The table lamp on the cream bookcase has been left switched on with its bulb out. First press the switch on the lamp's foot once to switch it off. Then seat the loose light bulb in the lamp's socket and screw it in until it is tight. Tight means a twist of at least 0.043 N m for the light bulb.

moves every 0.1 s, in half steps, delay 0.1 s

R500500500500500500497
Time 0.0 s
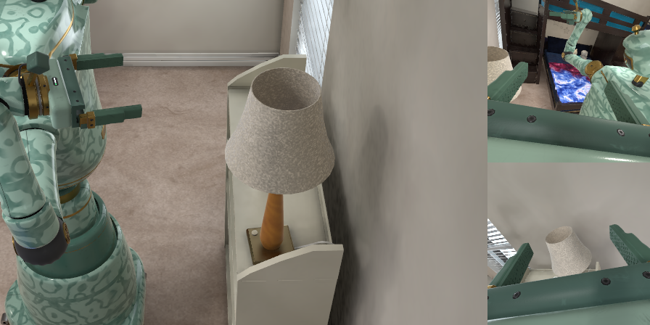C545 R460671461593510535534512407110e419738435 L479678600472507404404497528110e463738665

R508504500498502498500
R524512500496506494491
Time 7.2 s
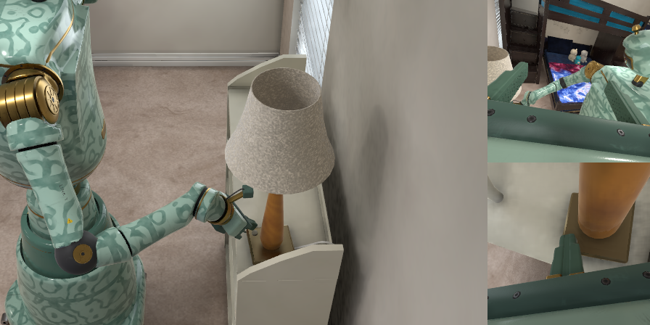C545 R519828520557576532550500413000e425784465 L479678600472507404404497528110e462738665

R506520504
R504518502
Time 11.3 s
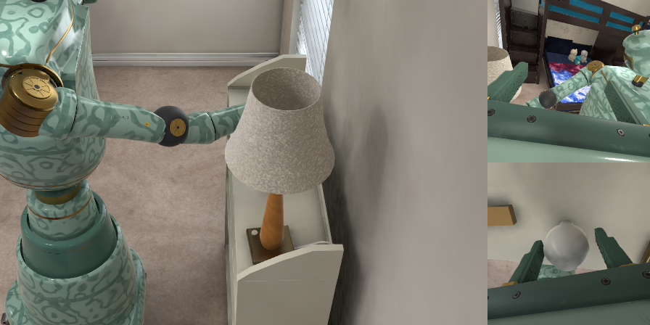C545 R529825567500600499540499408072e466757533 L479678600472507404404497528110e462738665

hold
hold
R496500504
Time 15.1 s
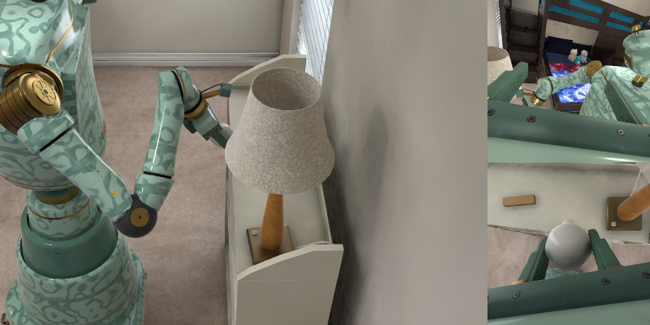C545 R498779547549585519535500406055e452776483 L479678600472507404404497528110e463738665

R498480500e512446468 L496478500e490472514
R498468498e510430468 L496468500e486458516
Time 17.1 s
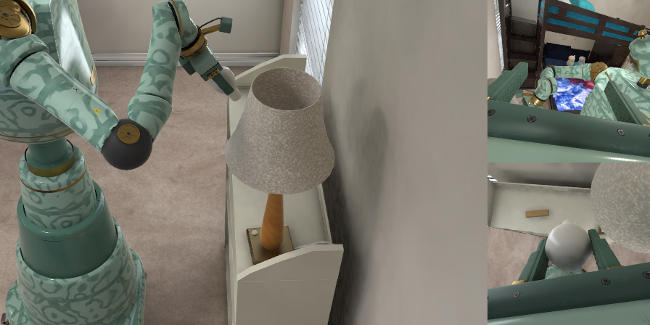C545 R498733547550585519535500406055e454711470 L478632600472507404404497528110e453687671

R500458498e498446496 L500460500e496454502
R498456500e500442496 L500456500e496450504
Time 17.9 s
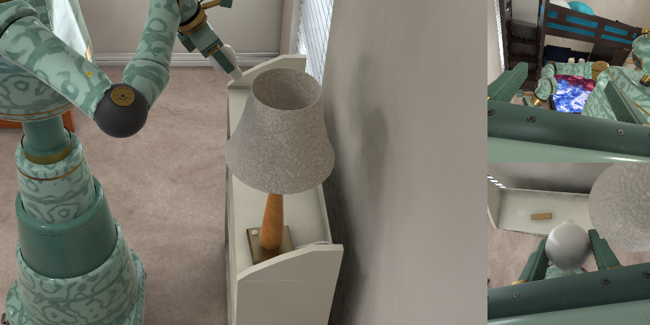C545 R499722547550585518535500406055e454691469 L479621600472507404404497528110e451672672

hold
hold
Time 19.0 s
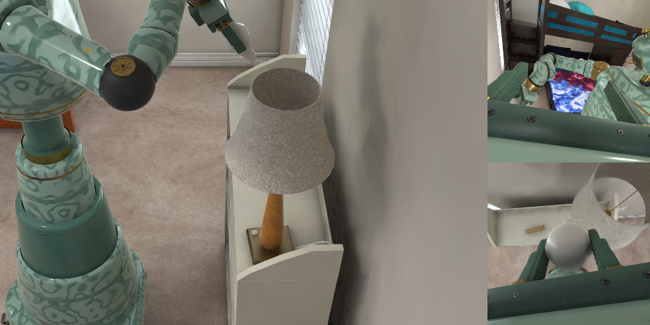C545 R509697536550586504514496401055e458672469 L479621600472507404404497528110e451672672

R560454436492498526500
R562472432492492530500
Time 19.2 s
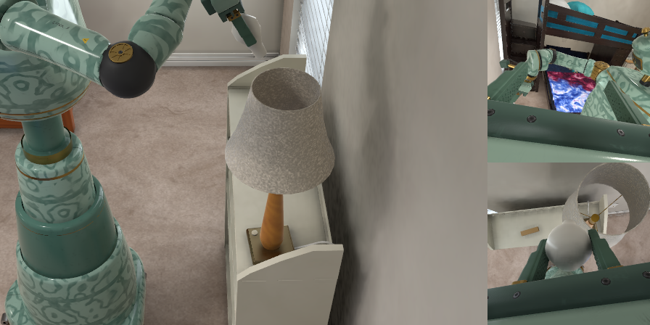C545 R515692529542591502515495401055e459668469 L479621600472507404404497528110e451672672

R556490436494488532500
R550504444494486532500
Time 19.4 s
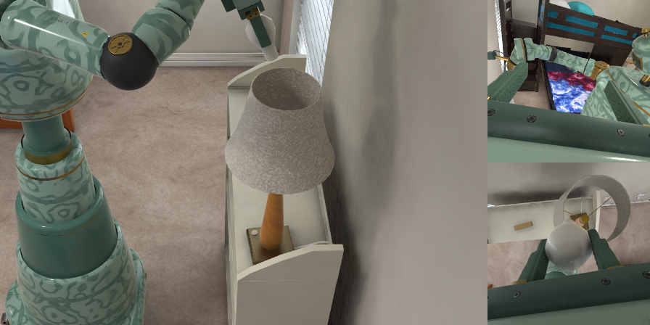C545 R520691524533594501518495402055e460666471 L479621600472507404404497528110e451672672

R538524454494484530500
R528542462494482530500
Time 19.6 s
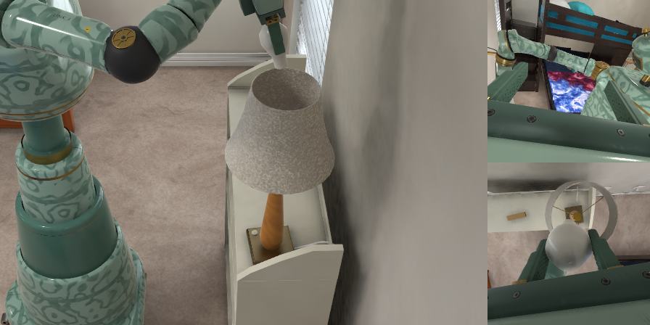C545 R525693517519598501526496403055e462665475 L479621600472507404404497528110e451672672

R520558470494482528500
R516566478496482524500
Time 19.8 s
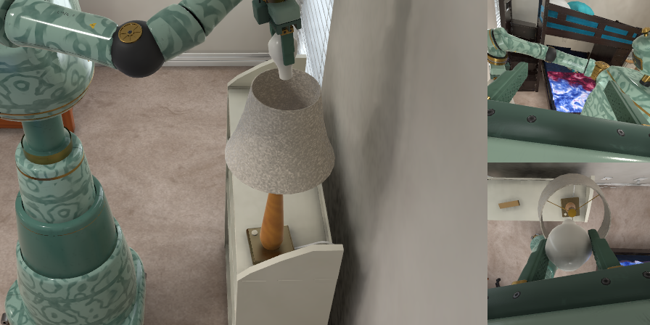C545 R527697515510599501531498405055e464666479 L479621600472507404404497528110e451672672

R510572486498484516500
R504572494498484508500
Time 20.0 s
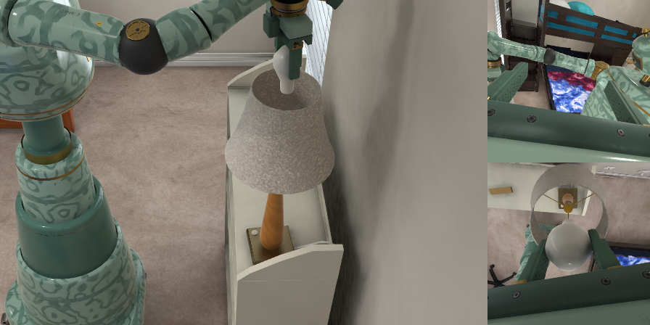C545 R529704512502600501537500407055e465670482 L479621600472507404404497528110e451672672

R500560498498488502500
R498544500498492500500
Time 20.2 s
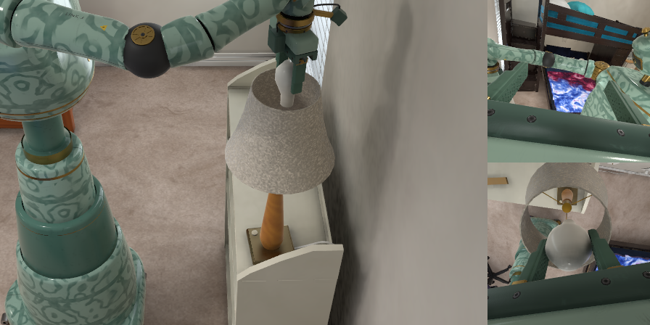C545 R529712512500600500542500409055e465674483 L479621600472507404404497528110e451672672

R498522500500496500500
hold
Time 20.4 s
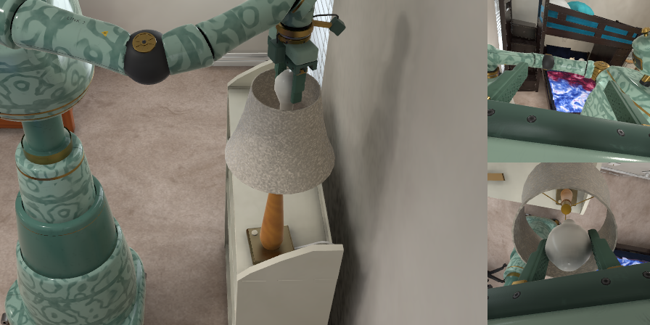C545 R529716512500600500544500410055e465675483 L479621600472507404404497528110e451672672

R498500500
hold
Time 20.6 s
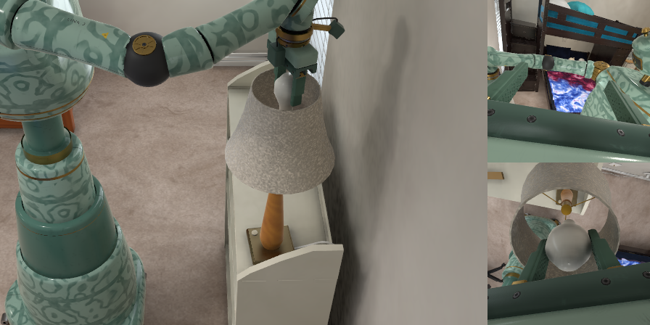C545 R529716512500600500544500410055e465675483 L479621600472507404404497528110e451672672

R498502500
R496516502
R494534504500502500500
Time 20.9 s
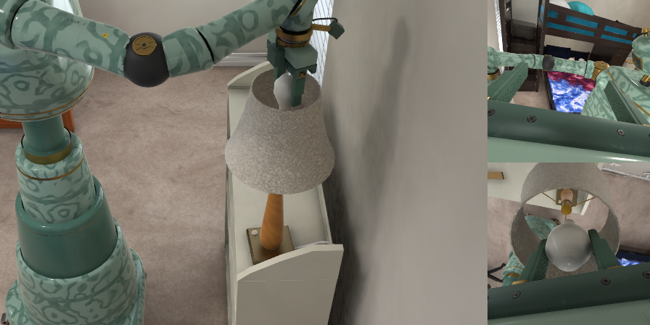C545 R529716512500600500544500410055e465676483 L479621600472507404404497528110e451672672

R494552506502502500500
R494562504502502498500
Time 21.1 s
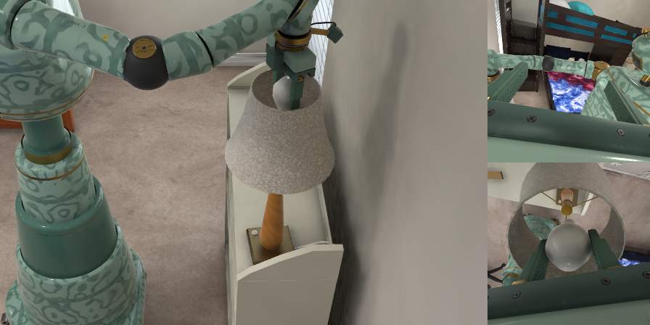C545 R529721512500600500543500410055e464679483 L479621600472507404404497528110e451672672

R496560502
R498550500
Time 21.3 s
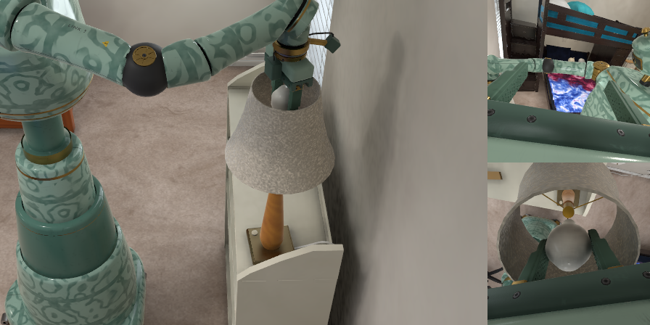C545 R528728513500600500543500410055e463683482 L479621600472507404404497528110e451672672

R498536502
R498526502
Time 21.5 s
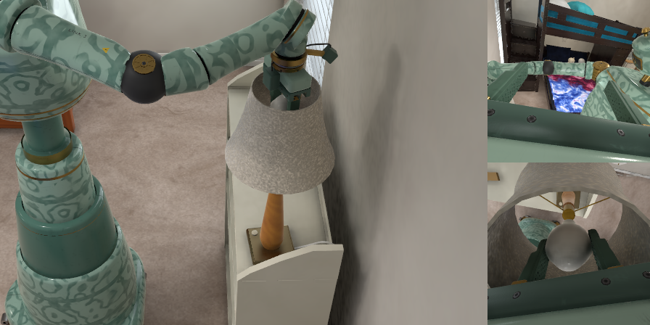C545 R528734513500600501543500410055e463686482 L479621600472507404404497528110e451672672

R500514500
hold
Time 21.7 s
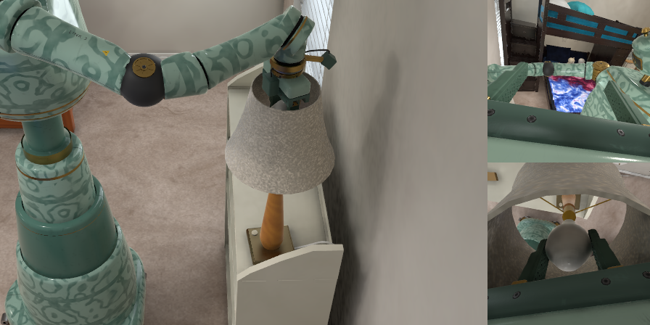C545 R528735513500600500543500410055e463687483 L479621600472507404404497528110e451672672

hold
R498498500
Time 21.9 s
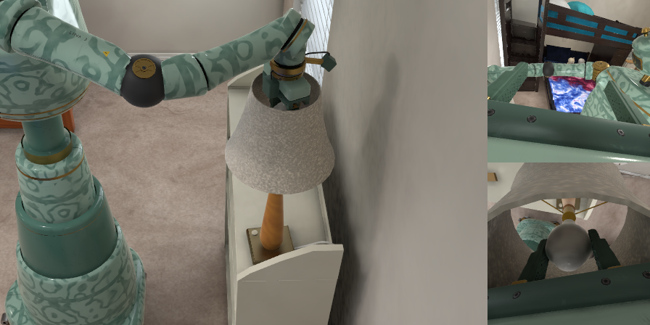C545 R528735513500600501543500410055e462687483 L479621600472507404404497528110e451672672

R498500500
R498514500
R498528500
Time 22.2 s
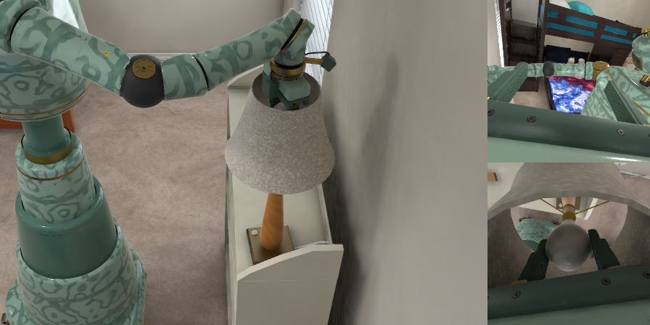C545 R528737513500600500543500410055e462687483 L479621600472507404404497528110e451672672

R500534500
R500532500
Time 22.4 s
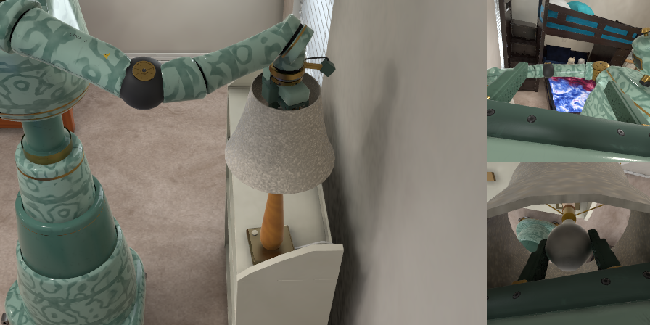C545 R528741513500600500543500410055e462689483 L479621600472507404404497528110e451672672

R500528500
R498520500
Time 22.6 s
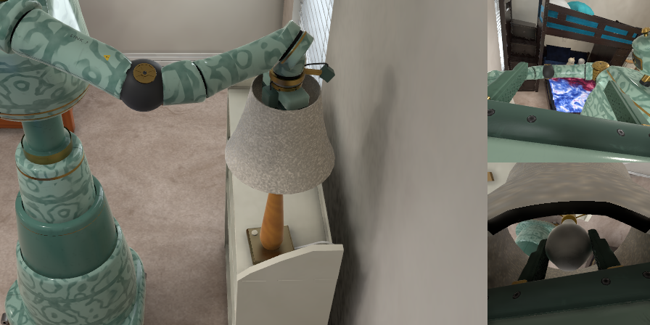C545 R528744513500600500543500410055e462691484 L479621600472507404404497528110e451672672

R498510500502500500500
hold
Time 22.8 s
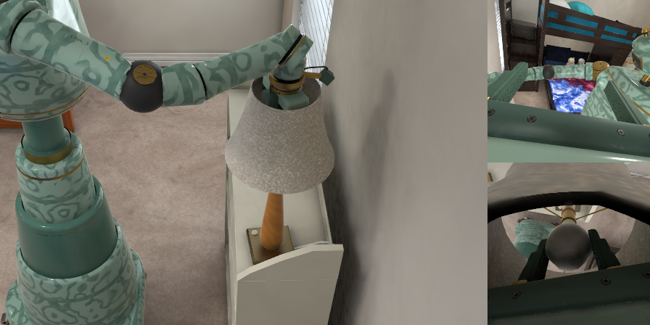C545 R528744513501600501543501410055e462691484 L479620600472507404404497528110e451672672

hold
R498506502500546502500
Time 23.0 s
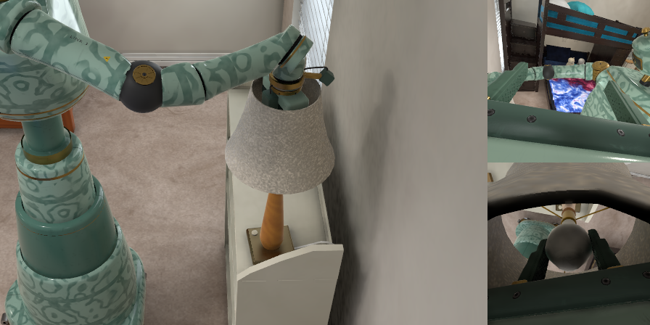C545 R528744513501600501540501409055e462691484 L479621600472507404404497528110e451672672

R498506502500590502500
R496506502500612502500
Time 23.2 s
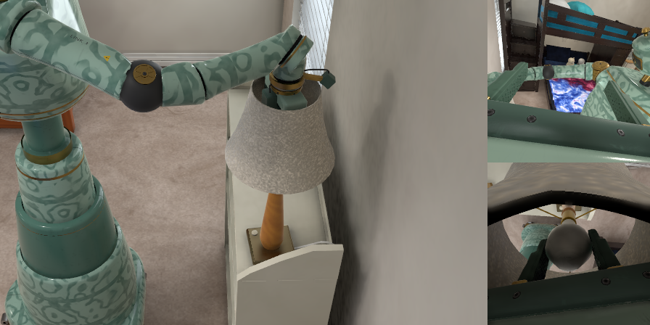C545 R528744513500600501504501400055e462690484 L478620600472507404404497528110e451672672

R498506500500614502500
R498506500500614502500
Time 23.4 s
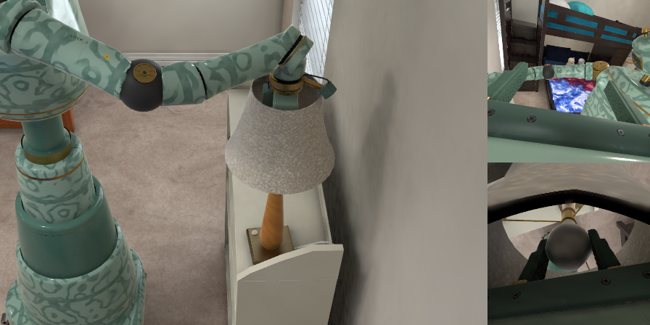C545 R528744513500600501464501407055e462690484 L479621600472507404404497528110e451672672

R496506500500614500500
R496506500500614500500
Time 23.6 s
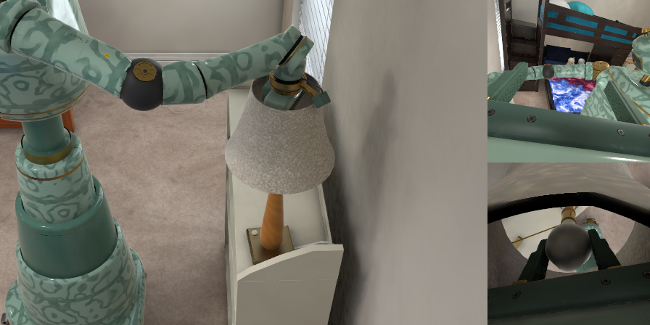C545 R528744513500600501430501429055e462689484 L479621600472507404404497528110e451672672

R498506500500614502500
R498506500500614502500
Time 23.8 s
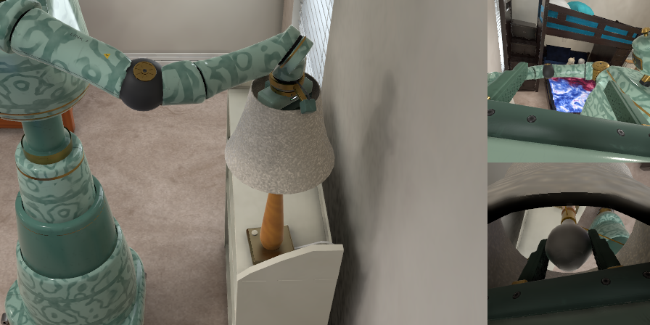C545 R528744513500600501412501453055e462689483 L479621600472507404404497528110e451672672

R496506500500614502500
R496506500500614502500
